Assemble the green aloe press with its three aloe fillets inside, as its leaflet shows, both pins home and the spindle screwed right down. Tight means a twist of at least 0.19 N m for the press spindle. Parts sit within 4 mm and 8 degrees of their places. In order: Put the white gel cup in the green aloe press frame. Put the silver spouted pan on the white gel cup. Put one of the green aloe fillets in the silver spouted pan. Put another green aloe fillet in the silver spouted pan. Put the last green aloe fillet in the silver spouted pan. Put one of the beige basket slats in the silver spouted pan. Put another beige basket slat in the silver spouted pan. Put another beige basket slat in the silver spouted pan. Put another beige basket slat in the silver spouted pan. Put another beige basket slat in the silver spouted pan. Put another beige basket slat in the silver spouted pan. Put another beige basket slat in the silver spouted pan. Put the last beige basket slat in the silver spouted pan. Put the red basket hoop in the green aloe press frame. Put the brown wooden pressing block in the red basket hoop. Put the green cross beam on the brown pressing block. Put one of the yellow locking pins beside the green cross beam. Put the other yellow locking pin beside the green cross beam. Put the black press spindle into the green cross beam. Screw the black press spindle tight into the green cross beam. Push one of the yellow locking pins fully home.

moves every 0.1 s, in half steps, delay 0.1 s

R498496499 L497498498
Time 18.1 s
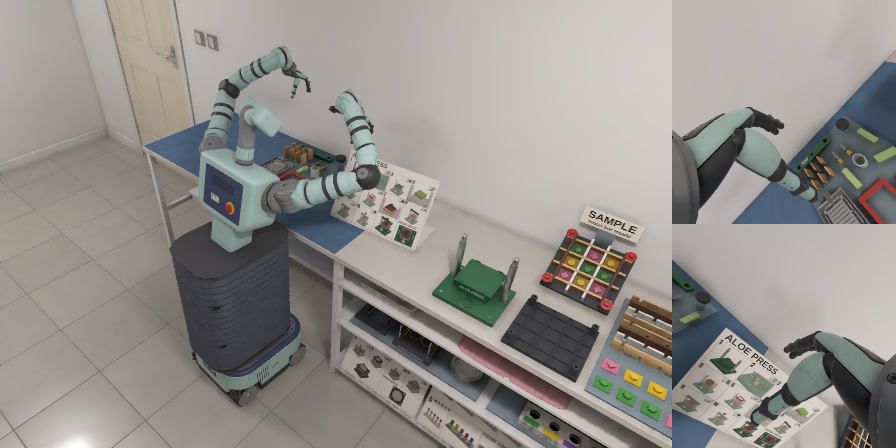C537 R533708662500600500568500573081t513490603i518589604m503589605e534705585 L470699748500600500432500427081t513510603i518411604m503410605e391695742

E504491
E512470
E520450
L498496499 E522445
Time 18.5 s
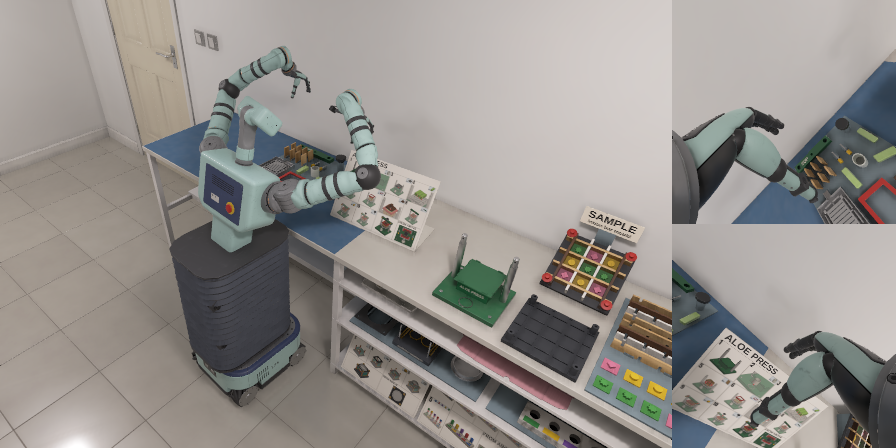C537 R533708662500600500568500573081t513490603i518589604m503589605e534705586 L470699748500600500432500427081t513510603i518411604m503410605e391695742

E516460
hold
hold
hold
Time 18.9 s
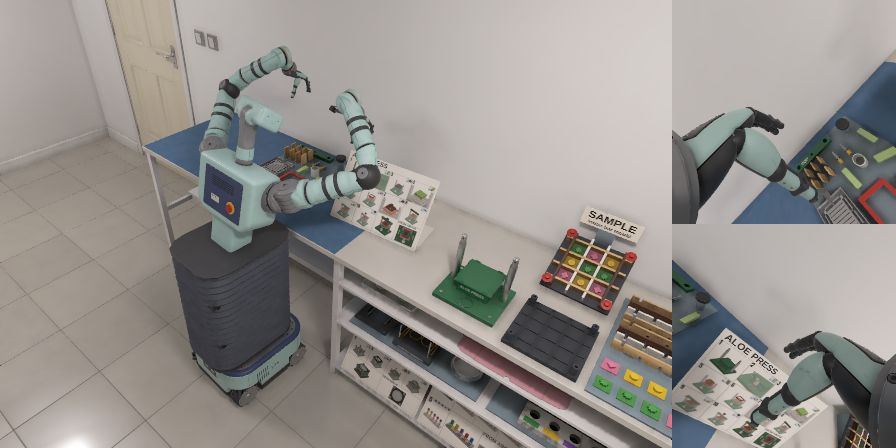C537 R533708662500600500568500573081t513490603i518589604m503589605e534705586 L470699748500600500432500427081t513510603i518411604m503410605e391695742

hold
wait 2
B500501500
B498507500
B495519500
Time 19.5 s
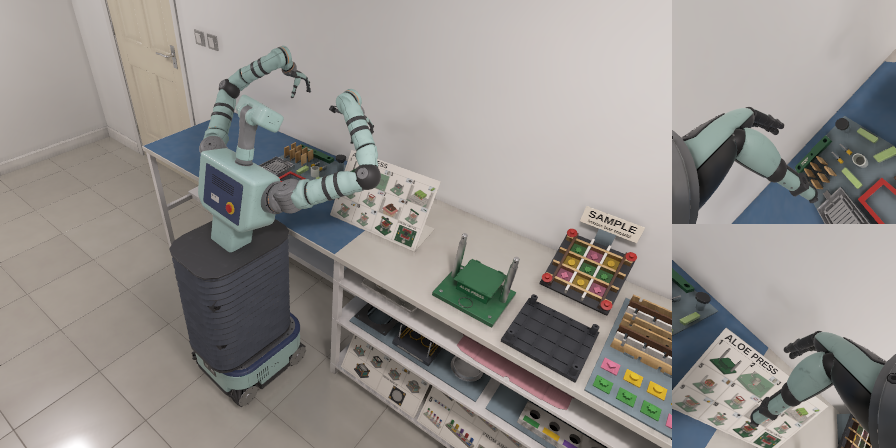C537 R533708662500600500568500573081t513490603i518589604m503589605e534705586 L470699748500600500432500427081t513510603i518411604m503410605e391695742

B492531500
B490542500
B488551501
B486557501
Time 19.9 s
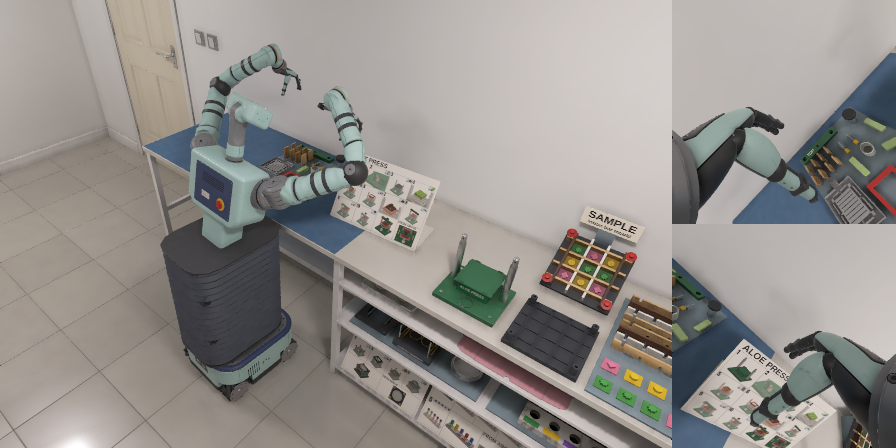C537 R519708670500600500568500573081t513490603i518589604m503589605e523705593 L456699756500600500432500427081t513510603i518411604m503410605e379695749

R498498499 B485559500
B486558500
B487553501
B489545501
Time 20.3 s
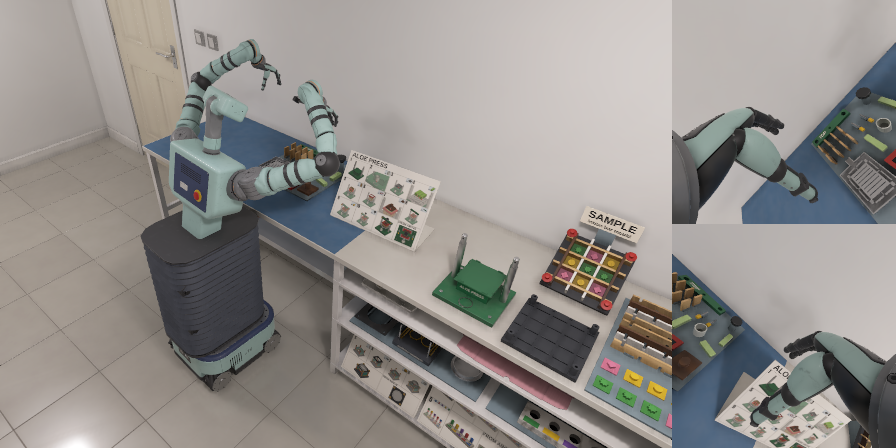C537 R495708683500600500568500573081t513490603i518589604m503589605e500705605 L432699769500600500432500427081t513510603i518411604m503410605e357695761

B492535500
B495522500
B498509500
hold
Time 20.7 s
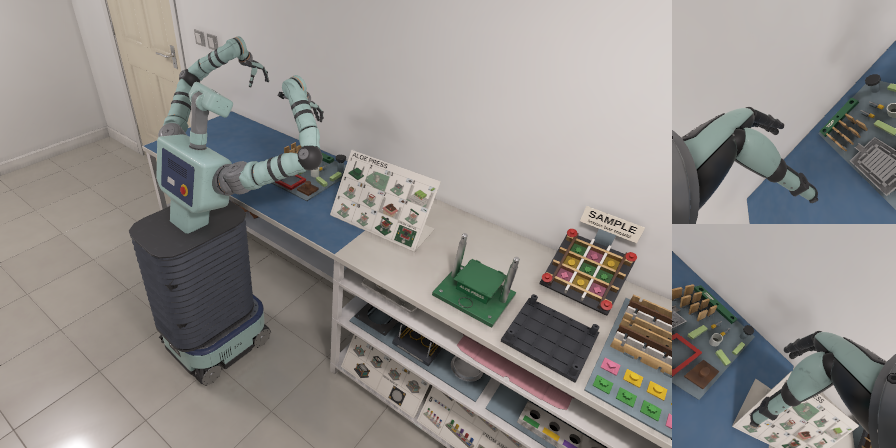C537 R483707691500600500568500573081t513490603i518589604m503589605e486705613 L419700776500600499432500427081t513510603i518411604m503410605e343695769

L506496492
hold
hold
hold
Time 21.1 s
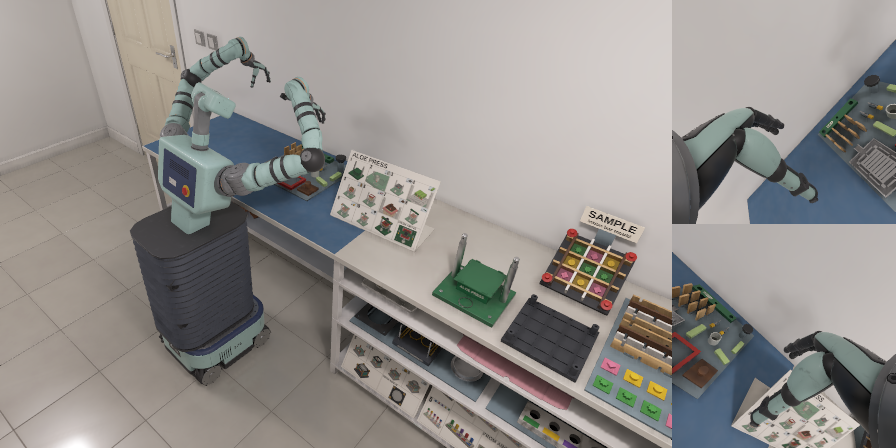C537 R485708689500600500568500573081t513490603i518589604m503589605e486705613 L422699775500600500432500427081t513510603i518411604m503410605e343695769

hold
hold
hold
Lm500501500
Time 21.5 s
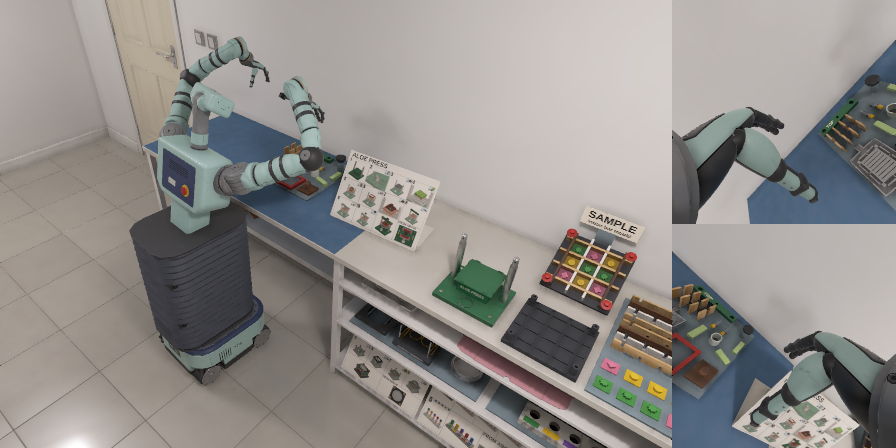C537 R484708690500600500568500573081t513490603i518589604m503589605e486705613 L421699775500600500432500427081t513510603i518411604m503410605e342695769

Li498500500m500513500
Li497500500m500540488
Li496500500m501547471
Li497500500m502536460
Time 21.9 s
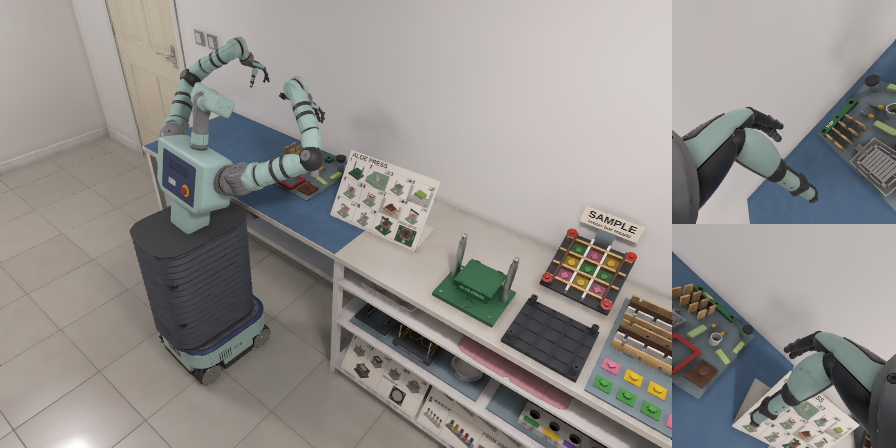C537 R484708690500600500568500573081t513490603i518589604m503589605e486705613 L421699775500600500432500427073t513510603i516411604m503438600e343695769

Lm502516469
Li499500500
Lm500501495
Lm500500498
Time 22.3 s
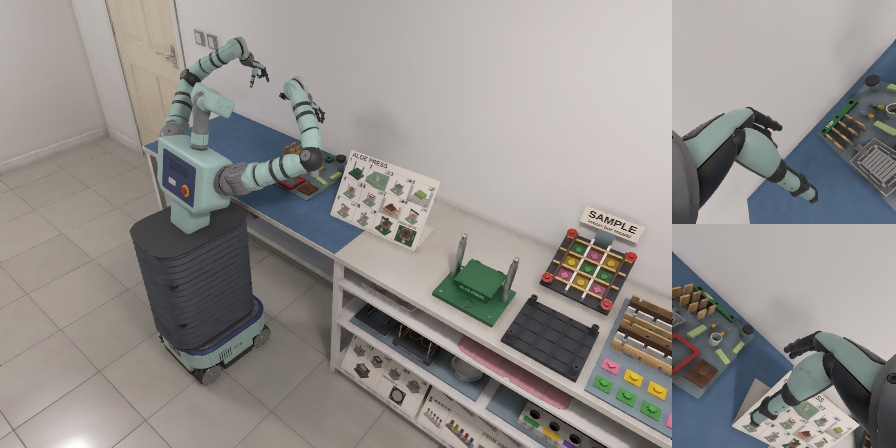C537 R484708690500600500568500573081t513490603i518589604m503589605e486705613 L421699775500600500432500427061t513511603i513411604m505463563e343695769

Rm500499500
Ri498500500m500487500
Ri497500500m500460488
Ri496500500m501454471
Ri497500500m502464460
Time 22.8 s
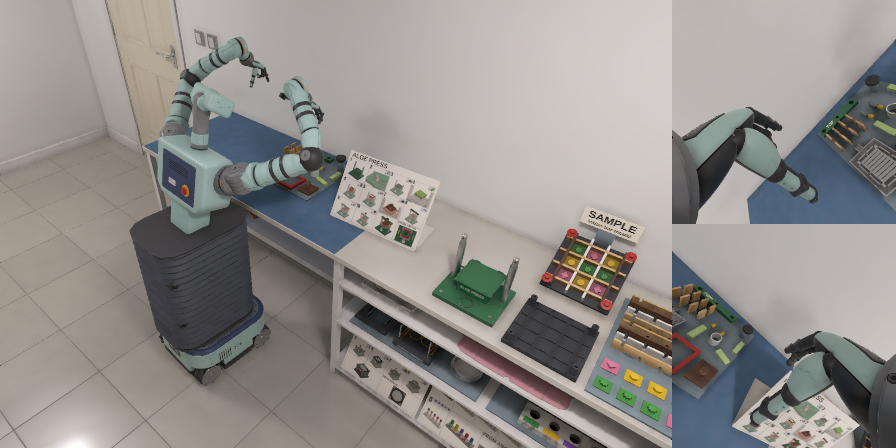C537 R484708690500600500568500573073t513490603i516589604m503562600e486705613 L421699775500600500432500427061t513511603i513411604m505463563e343695769

Rm502484469
Ri499500500
Rm500499494
hold
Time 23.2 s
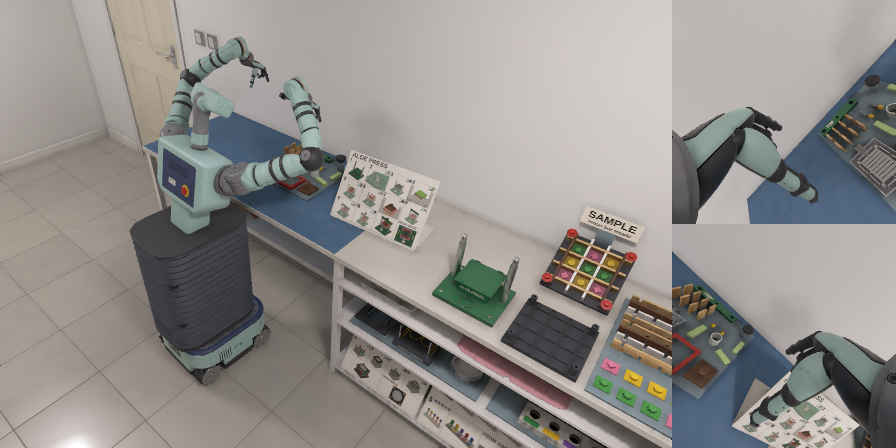C537 R484708690500600500568500573061t513490603i513589604m505537564e486705613 L421699775500600500432500427061t513511603i513411604m505463563e343695769

R495502503500496500500t500505501i500495501m500500499 L495508496t500495501i500505501
R492514514500490500500t500511501i500489501 L495528493t500489501i500511501
R487532528500482500500t500512501i500489501 L495556491500498500500t500488501i500511501
R481548543500472500500t500513500i500488500 L494584485t500487500i500512500
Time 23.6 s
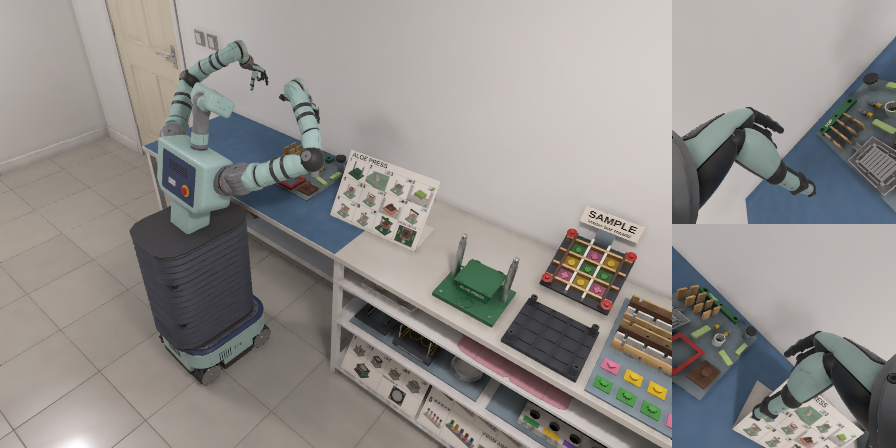C537 R483711692500600500564500577049t513497605i513581605m505537562e486706614 L421704774500600500432500427049t513503604i513419605m505463562e341696770

R476558552500466500500t500512500i500487500 L494600482500498500500t500488500i500513500
R473562556500464500500t500512500i500487500 L491604482t500488500i500512500
R476562555503464500500t500513500i500488500 L491604480498498499500t500487500i500512500
R475564554503464500500t500511500i500488500 L492604478t500489500i500512500
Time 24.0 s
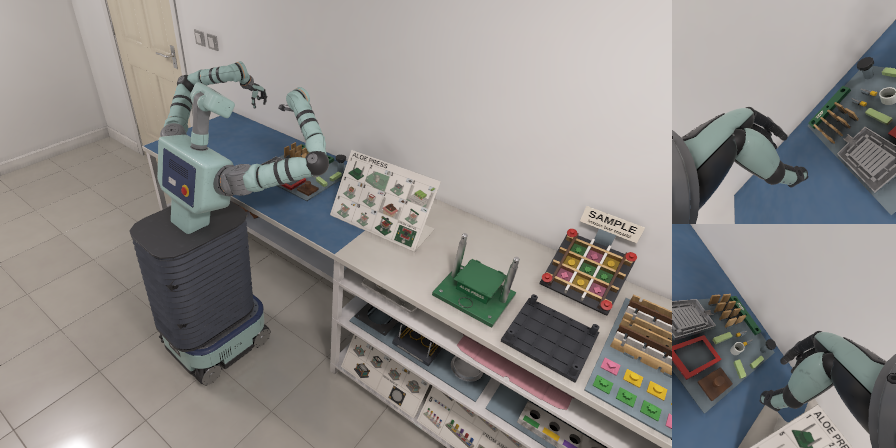C537 R479724704500600499543501591027t513511605i513566605m505537562e490713620 L419727771500600501433501426028t513489605i513434605m505463562e336704775

R476564552500464500500t500508500i500488500 L492604481499498502500t500492500i500512500
R477562554500464500500t500509500i500488500 L492604481499498502500t500491500i500512500
R476562555502464501500t500510500i500495500 L492604481500498500500t500490500i500505500
R476564555502464501500t500505500e505534529 L492606481500498500500t500493500i500504500e509556517
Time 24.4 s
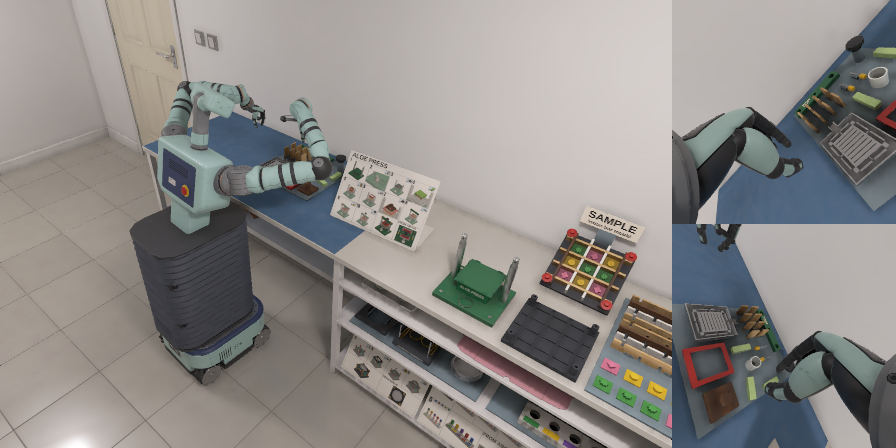C537 R474739716500600499516501599009t513522605i513552606m505537562e494724629 L418751767500600500434500425009t513478605i513448606m505463562e334713779

R476564555500464500500t501508498i502490497m500500499e499570558 L493606479498498499500t500492498i501510497m500500499
R475560554501464498500t500502500i500498500m500500501 L493604479498498499500t500499500i500502500m500501500
R477564554502464501500t500505498i500495498m500499500 L492606481500498500500t500495498i501505498m500501500
R477564554502464501500t501516494i502487494m500500498 L492604481500498500500t501485495i502512495m500500498
